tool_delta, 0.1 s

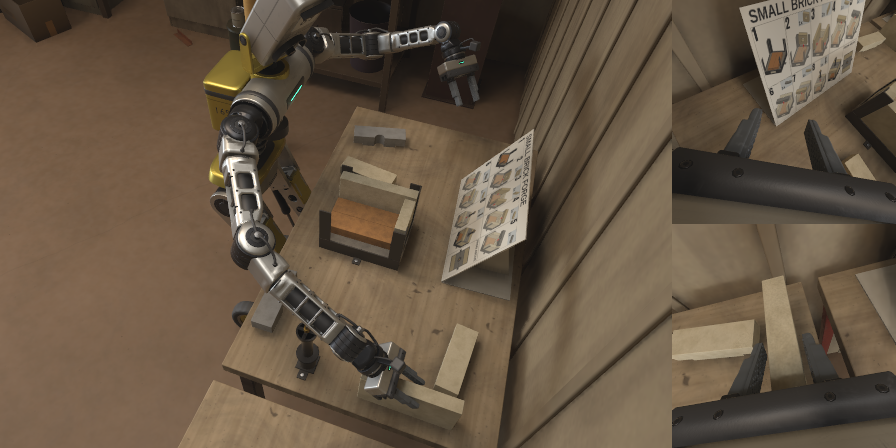R 211 1087 404, 74 62 -26, -33 1 -94, 44. L 427 924 1243, 33 65 -69, -90 0 -43, 52. Base. Camera 1193, 3 78 63, 100 -3 0

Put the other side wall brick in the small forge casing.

R500500500500500500460 L500500500 B500500500
